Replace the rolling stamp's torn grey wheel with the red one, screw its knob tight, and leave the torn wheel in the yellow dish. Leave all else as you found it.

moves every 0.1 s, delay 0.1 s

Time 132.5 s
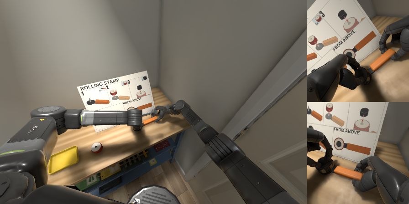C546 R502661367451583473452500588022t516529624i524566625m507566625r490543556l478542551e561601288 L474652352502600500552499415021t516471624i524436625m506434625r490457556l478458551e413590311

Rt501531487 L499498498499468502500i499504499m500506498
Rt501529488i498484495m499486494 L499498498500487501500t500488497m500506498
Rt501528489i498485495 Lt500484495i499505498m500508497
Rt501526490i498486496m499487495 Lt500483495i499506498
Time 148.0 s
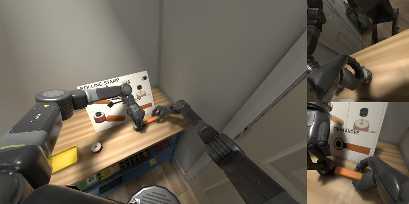C546 R502661367451583473452500588022t515529624i523566625m507566625r489543556l478542550e561601288 L473652351499600500418499557022t515472624i524436625m506435625r490459558l478459553e407575314

Rt502517495i499490498m499493498 L501497499500450499500t501491498r500499499l500499499
Rt501518494i499490497 L501498499501455500500t501489497i499504499m500506498l500499499e475481487
L501498499501463500500t502485496i499505498m499507497r500499499
Rt501517495 L501498499500471499500t502482495i499507498m499509497r499499499
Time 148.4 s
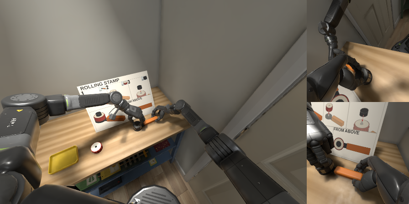C546 R502661367451583473452500588023t516528624i524566625m506566625r489543556l478542550e561601288 L474652351499600500400499491022t514473624i523436625m507434625r490458557l478458551e396568308

Rt501518494m500492497 L501498499500477499500t503480494i499508498m499510496
Rt501522493i498488496m500490496 L501498499500478500500t503479494i499509498m500511496r500499500e499483502
Rt502527490i498486495m499488495 L501498498500479500500t503480494r500499500
Rt503533486i498483494m499486494 L502498498500478500500t502482494
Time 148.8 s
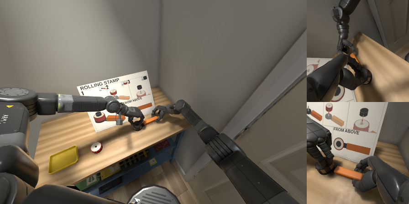C546 R502661367451583473452500588022t516528624i524566625m507566625r489543556l478542550e561601288 L474652351500600500409500458021t515471624i524436625m506434625r490458556l478458551e395562308

Rt502525491i498487496m499490496 L501499498500476500500t502484495i499507498m500509497
Rt503529489i498485495m500488495 L500499499500474500500t502487496i499506498m500508497
Rt502527490i498486496m499489496 L500499500500473500500t502488497i499505499m500507498
Rt502525491i498487496 L500498500500468500500t502490498i499504499m499506498e501518496
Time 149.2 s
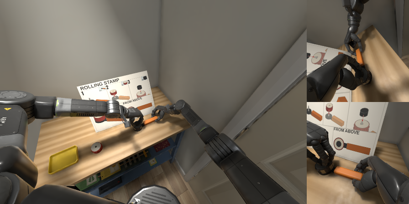C546 R502661367451583473452500588022t515529624i523566625m507566625r489543556l478542550e561601288 L474652351500600499429500430021t515472624i524436625m507434625r490457556l478458551e392569305

Rt502524491m499490496 L500498499500458500500m499507498
Rt502526490i498486495m500489496 L501498499501449500500t501491498
Rt503529489i499484495m500487495 L501499499501445501500t501492498m500506498e528526513
Rt503530488 L501499499500445501500t500494498i499504499m500505498
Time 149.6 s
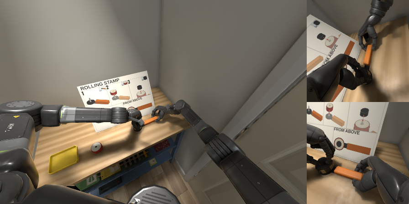C546 R502661367451583473452500588022t515529624i523566625m506566625r489543556l478542550e561601288 L474652351501600500484500401022t515471624i524435626m506434626r490457556l478458551e399579307

Rt502530488 L501498499500446501500m500506498
Rt502529489 L500499499500445501500m500505498e542523514
Rt502528489i498485495m499488495 L500499499500445501500t501490498i499505499m500506498
Rt501527490 L500498498500455501500t501484496i499507498m500508497
